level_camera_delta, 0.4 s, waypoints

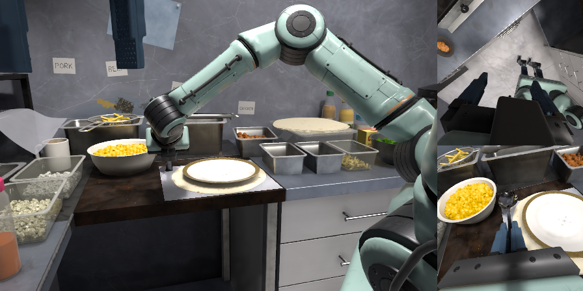R -133 228 800, -12 57 81, 99 0 15, 11. L -111 -8 267, 0 100 0, 53 0 85, 94. Camera 1214, 0 25 97, 100 2 0

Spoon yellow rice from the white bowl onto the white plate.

R498415508462458487490 L500500500
